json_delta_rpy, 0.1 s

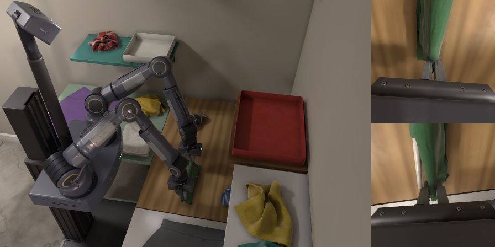R 494 -43 801, 7 -1 -100, 100 -6 7, 13. L 502 167 802, 7 0 -100, -100 6 -7, 4. Base. Camera 681 -927 2154, -13 70 -70, 99 16 -2

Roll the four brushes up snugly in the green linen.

{"right": {"position": {"x": 0.5, "y": -0.4, "z": 4.7}, "rotation": {"roll": 0.1, "pitch": -0.8, "yaw": -0.1}, "grip": 0.06}, "left": {"position": {"x": 1.0, "y": -0.5, "z": 4.7}, "rotation": {"roll": 0.0, "pitch": -0.6, "yaw": 0.0}, "grip": 0.06}}
